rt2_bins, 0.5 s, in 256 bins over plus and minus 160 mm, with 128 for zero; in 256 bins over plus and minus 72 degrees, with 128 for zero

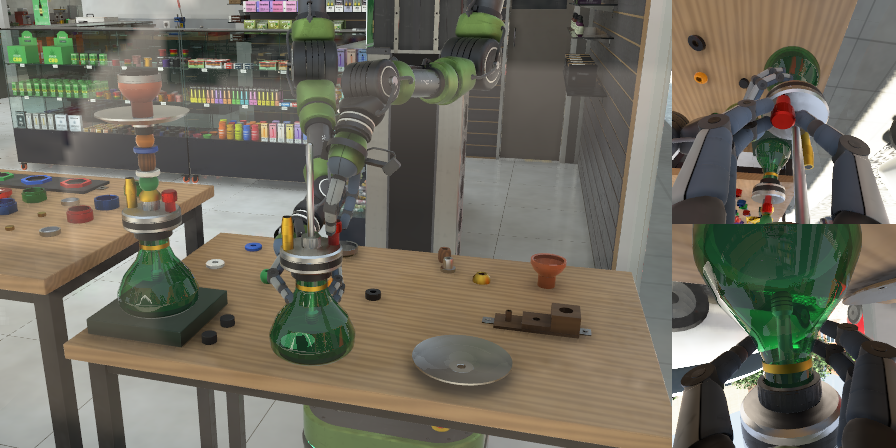R 632 -39 801, 76 45 -46, -51 86 1, 61, tips 0 -37 145, 12 46 147, -12 36 146. L 616 1 927, 0 -19 -98, 100 3 0, 23, tips 0 21 145, 12 -19 147, -12 -19 147. Base. Camera 1652 321 1277, -91 -28 -31, -29 96 0

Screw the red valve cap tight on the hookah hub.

0 128 128 128 128 128 128 163 128 128 128 128 128 128 128 128 128 127 128 128 128 128 214 197 128 129 128 128 127 128 128 127 128 128 128 128
